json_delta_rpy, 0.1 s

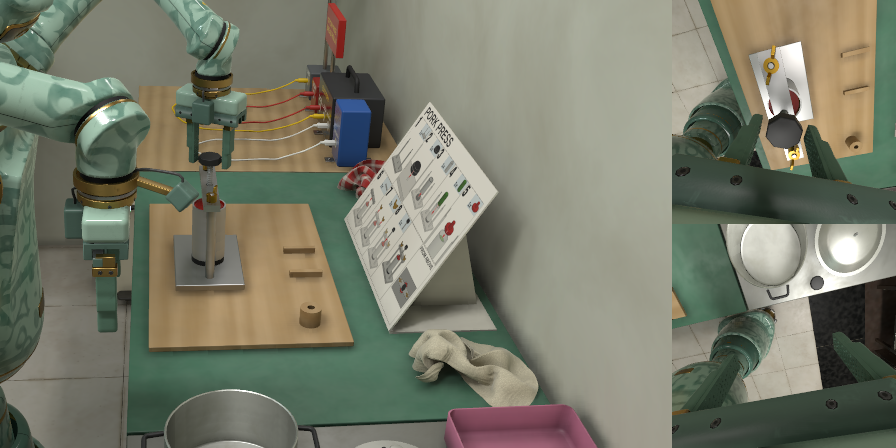R 279 -368 298, 0 0 -100, 0 -100 0, 110. L 424 199 225, 0 0 -100, 90 -44 0, 50. Base. Camera 329 -1328 875, 19 88 -45, 98 -17 8

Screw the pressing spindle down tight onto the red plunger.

{"left": {"position": {"x": -0.7, "y": -0.5, "z": 0.4}, "rotation": {"roll": 0.1, "pitch": -0.5, "yaw": 10.7}, "grip": 0.26}}
